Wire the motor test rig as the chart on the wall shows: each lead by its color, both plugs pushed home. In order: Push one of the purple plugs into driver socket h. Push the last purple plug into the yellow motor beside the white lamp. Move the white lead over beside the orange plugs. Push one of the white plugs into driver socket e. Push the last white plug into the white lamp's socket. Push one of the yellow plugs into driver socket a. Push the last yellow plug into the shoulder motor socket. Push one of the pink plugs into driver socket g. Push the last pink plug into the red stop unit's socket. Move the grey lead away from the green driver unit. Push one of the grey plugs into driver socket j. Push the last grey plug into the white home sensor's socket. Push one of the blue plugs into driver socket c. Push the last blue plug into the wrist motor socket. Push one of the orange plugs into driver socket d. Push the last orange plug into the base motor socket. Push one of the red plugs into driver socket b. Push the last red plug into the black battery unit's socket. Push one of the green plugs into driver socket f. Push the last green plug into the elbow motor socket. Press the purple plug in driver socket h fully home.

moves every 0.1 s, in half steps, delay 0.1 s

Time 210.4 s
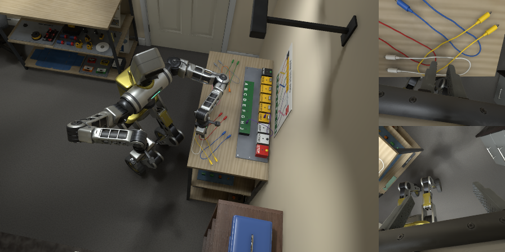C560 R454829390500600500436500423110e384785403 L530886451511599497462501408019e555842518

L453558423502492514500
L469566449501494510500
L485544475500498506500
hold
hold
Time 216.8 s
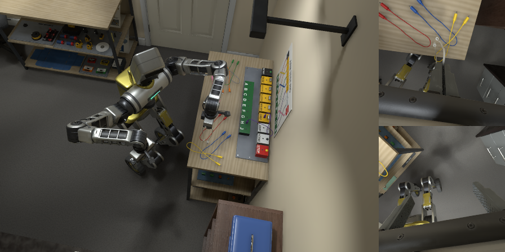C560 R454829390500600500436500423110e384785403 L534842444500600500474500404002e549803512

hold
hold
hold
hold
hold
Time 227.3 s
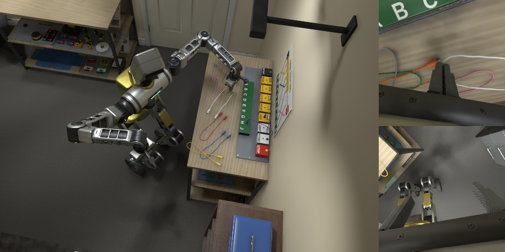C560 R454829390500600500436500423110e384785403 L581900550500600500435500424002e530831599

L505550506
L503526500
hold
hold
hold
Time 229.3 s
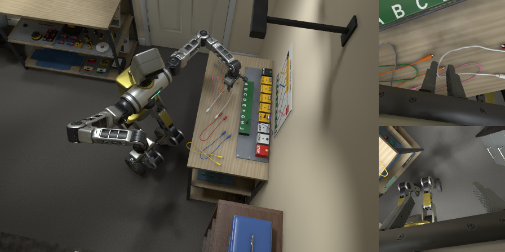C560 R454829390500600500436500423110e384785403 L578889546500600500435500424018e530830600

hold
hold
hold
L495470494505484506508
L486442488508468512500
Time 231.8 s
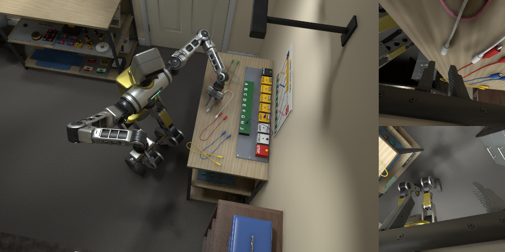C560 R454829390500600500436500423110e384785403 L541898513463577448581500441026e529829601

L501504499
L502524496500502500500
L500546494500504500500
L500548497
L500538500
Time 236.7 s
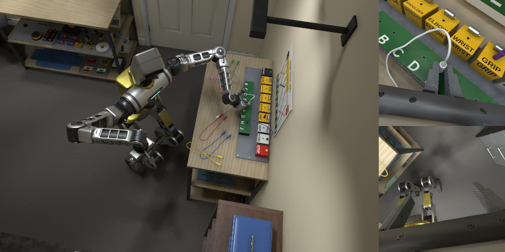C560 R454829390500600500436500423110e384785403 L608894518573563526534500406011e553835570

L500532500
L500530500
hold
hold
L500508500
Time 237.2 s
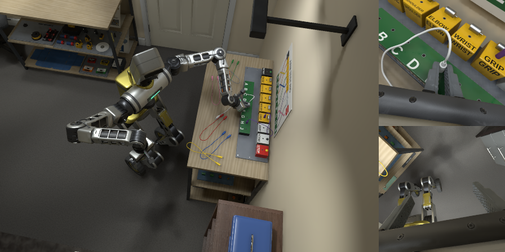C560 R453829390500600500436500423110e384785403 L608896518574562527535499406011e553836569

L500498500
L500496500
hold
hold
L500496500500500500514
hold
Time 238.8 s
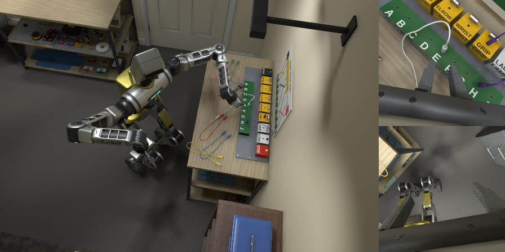C560 R454829390500600500436500423110e384785403 L592882513554581523540499408025e553831571

L440500482476486550500
L440510479474484551500
L441514478473484550500
L441516478471486548500
L443518480470486547500
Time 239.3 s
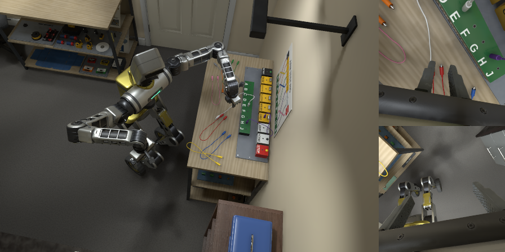C560 R454829390500600500436500423110e384785403 L576882507510599506552500415025e551829574

L444518478469486546500
L446520480467486547500
L451524483466486545500
L457532486466486543500
L469548490469488537500
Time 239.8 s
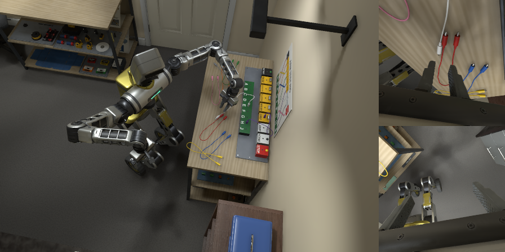C560 R454829390500600500436500423110e384785403 L562888502469592475563500422025e547833580

L482556495473488530500
L493540498484492518500
hold
hold
hold
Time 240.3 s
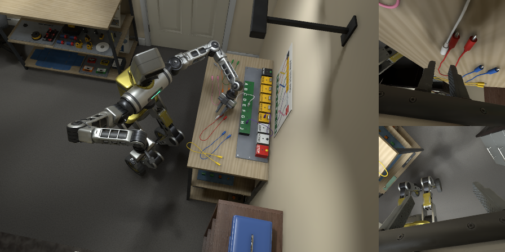C560 R454829390500600500436500423110e384785403 L557897500454577455569500428025e545836583

hold
hold
L499498499
hold
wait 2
L492516491499502501492
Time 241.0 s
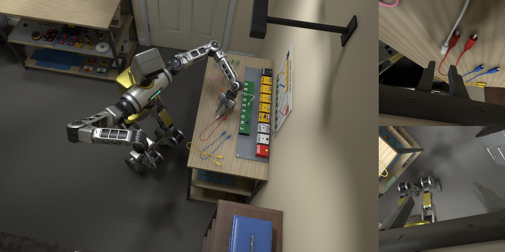C560 R454829390500600500436500423110e384785403 L557897500454577456569500428025e545836583

L485530487
L488536490500500500500
L496534496
L500532500
L501528501
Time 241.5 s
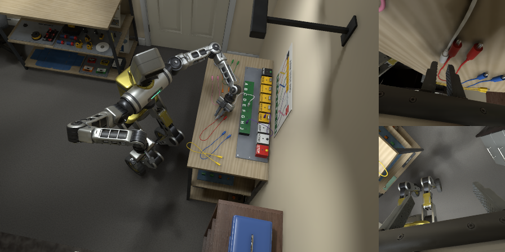C560 R454829390500600500436500423110e384785403 L555905498453577456569500427017e546838581

L500516500
L500506500
hold
hold
L500504500500500500483
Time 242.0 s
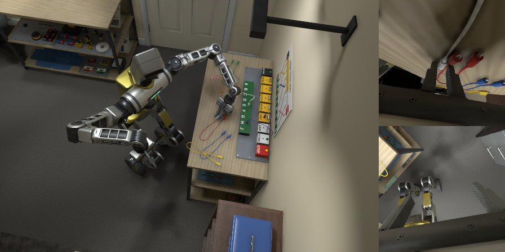C560 R454829390500600500436500423110e384785403 L555907498453576455569500427017e547839581

hold
hold
hold
hold
hold
L496494498
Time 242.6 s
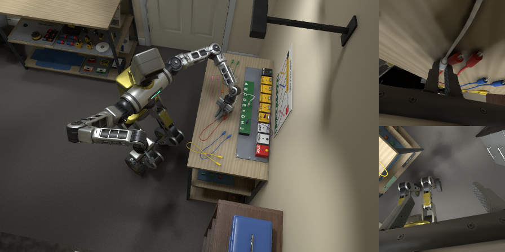C560 R454829390500600500436500423110e384785403 L555907498453576455569499427011e547839581

L493484496
L484484482e504488496
L474492469e509494486
L467498462
L466500461
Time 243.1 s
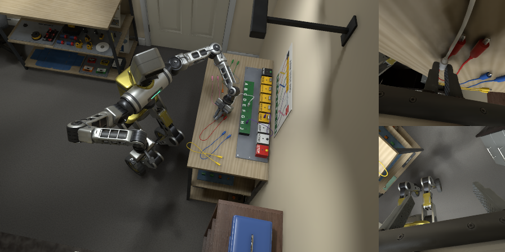C560 R454829390500600500436500423110e384785403 L552905494453576455569499427011e548838580

L465498459
L466500461
L480512475
L493522493
L500516500
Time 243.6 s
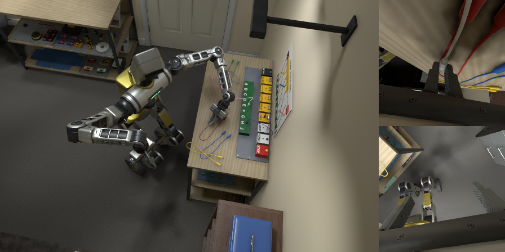C560 R454829390500600500436500423110e384785403 L544905485453577456569500427011e550840575

hold
L500506500
hold
L500506500501500499514
hold
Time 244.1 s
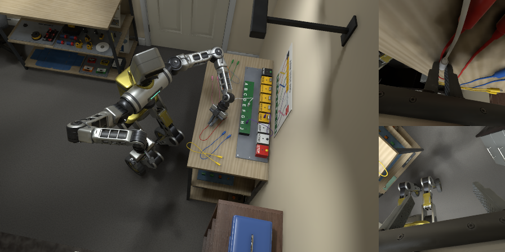C560 R454829390500600500436500423110e384785403 L544907485453576455569500427011e550840574

hold
hold
L498504504
L500488506
L504468507
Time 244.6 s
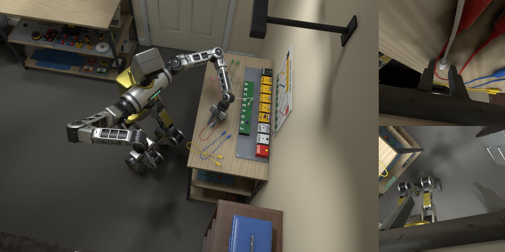C560 R454829390500600500436500423110e384785403 L544907484454577455569499428025e550840574

L508454509
L508452509
L505466506
hold
hold
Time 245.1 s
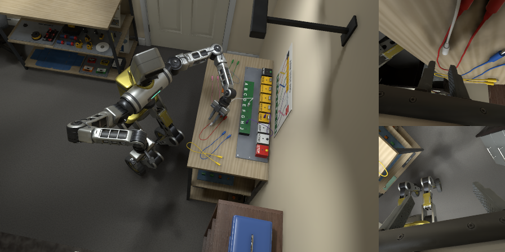C560 R454829390500600500436500423110e384785403 L545898486454577456569500427025e549837577

hold
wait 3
L503502500
hold
L500500500
hold
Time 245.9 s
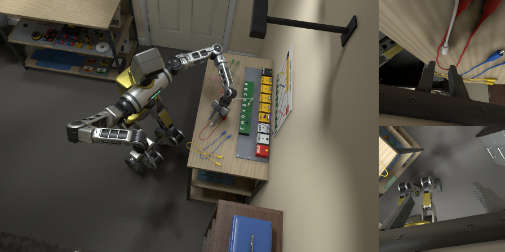C560 R454829390500600500436500423110e384785403 L546897486454577456569500427025e549837577

L500500500
L501518499506490495500
L501542499515478486500
L500548500513480488500
L500540500
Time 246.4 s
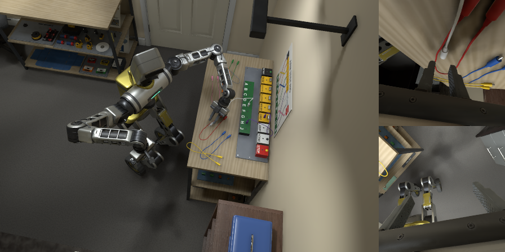C560 R454829390500600500436500423110e384785403 L546901486461581457574500433025e549837577

L500524500
L500510500
hold
hold
L500500500500500500474
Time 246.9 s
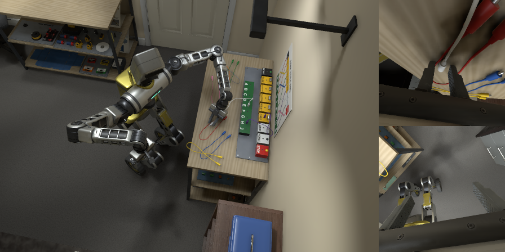C560 R454829390500600500436500423110e384785403 L546907486464583457577500436025e549839576

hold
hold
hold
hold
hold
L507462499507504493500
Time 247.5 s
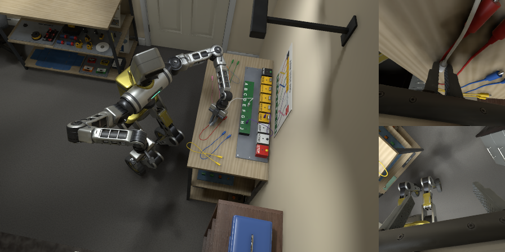C560 R454829390500600500436500423110e384785403 L546907486464583457577500436011e549839576

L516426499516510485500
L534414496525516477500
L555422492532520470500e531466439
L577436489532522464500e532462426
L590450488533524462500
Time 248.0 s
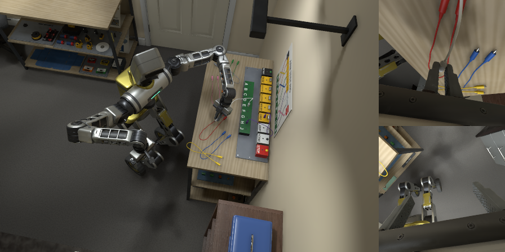C560 R454829390500600500436500423110e384785403 L555889485477595478568500427011e553833570

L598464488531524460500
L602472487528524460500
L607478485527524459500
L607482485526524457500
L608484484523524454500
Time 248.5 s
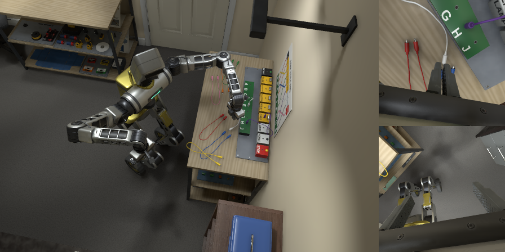C560 R454829390500600500436500423110e384785403 L581881482511599506550500414000e558825551

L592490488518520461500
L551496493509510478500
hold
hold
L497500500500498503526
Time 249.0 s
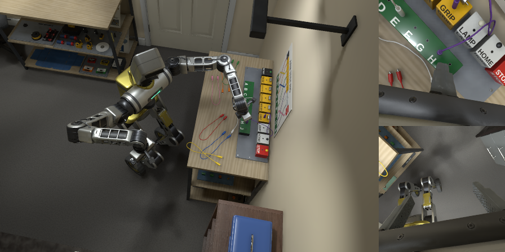C560 R454829390500600500436500423110e384785403 L596879480533593514541500409000e559823542

L483504494492490515500
L468508486486480529500
L462514486482474536500
L461520484479472536500
L464524487476472536500
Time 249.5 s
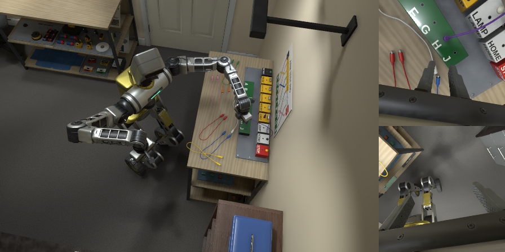C560 R454829390500600500436500423110e384785403 L591880478514599509552500414026e559825541

L465524486475474534500
L468526486472474532500
L472528488471472530500
L478532491469472529500
L483536494471474527500
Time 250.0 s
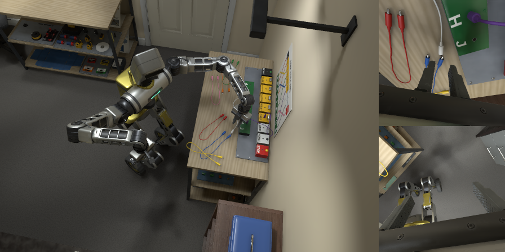C560 R454829390500600500436500423110e384785403 L582887474485598484572500430026e559832548

L490546495472478523500
L494550497474480519500
L500534500485488511500
L500510500494496503500
hold
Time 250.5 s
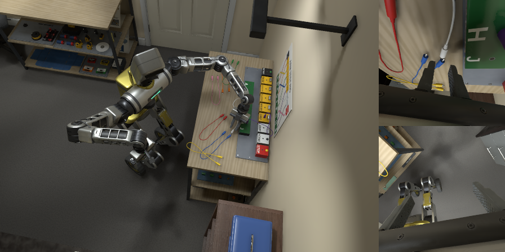C560 R454829390500600500436500423110e384785403 L580898473473587459584500445026e557841557

L500500500500500500500
hold
hold
L499524499500500500496
L499548499
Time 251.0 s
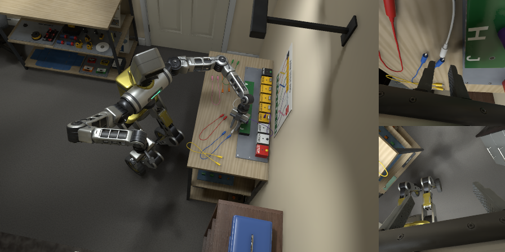C560 R454829390500600500436500423110e384785403 L580898473473587458584500446026e557841557

L500552500
L501538501
L500520500
hold
L500500500
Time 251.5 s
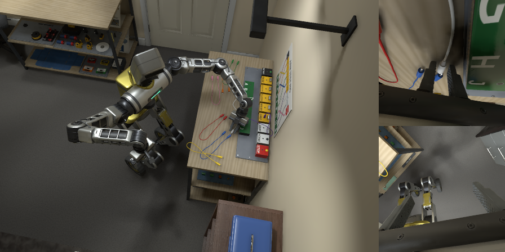C560 R454829390500600500436500423110e384785403 L579908473473587458584500445022e556845555

hold
hold
hold
L500500500500500500478
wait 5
L503466500510502493500
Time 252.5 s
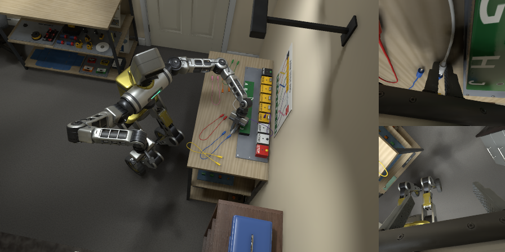C560 R454829390500600500436500423110e384785403 L579908473473587458584500446011e556845555

L506434500522508485500
L511424500533512477500
L518436502539514472500
L531442501541516468500
L541448503539516466500e507450437
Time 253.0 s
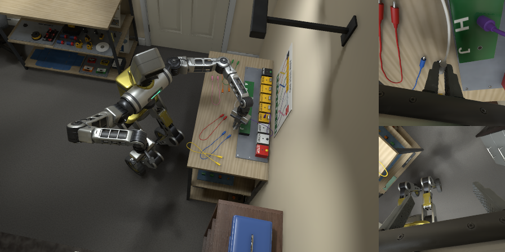C560 R454829390500600500436500423110e384785403 L582894473484597480580500439011e558836549

L549456503539516466500
L558462504538514465500
L564470504537514463500
L566474504535516462500
L569478504535516462500
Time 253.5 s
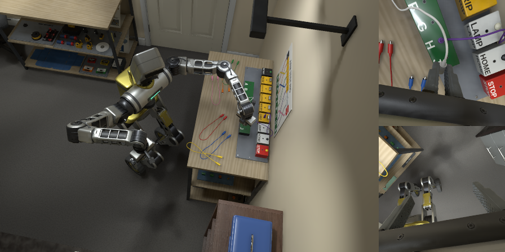C560 R454829390500600500436500423110e384785403 L597882474519597518569500428011e559825532

L569482504533516462500
L569488504531516460500
L572492504530516459500
L572500504528516457500
L569510504528516457500
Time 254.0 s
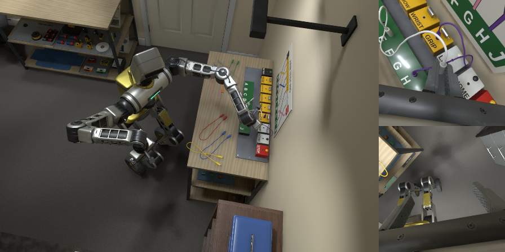C560 R454829390500600500436500423110e384785403 L614878476551577538560500420011e556824519

L554530502524514461500
L535544500520512468500
L517536501512508481500
L506516500
hold
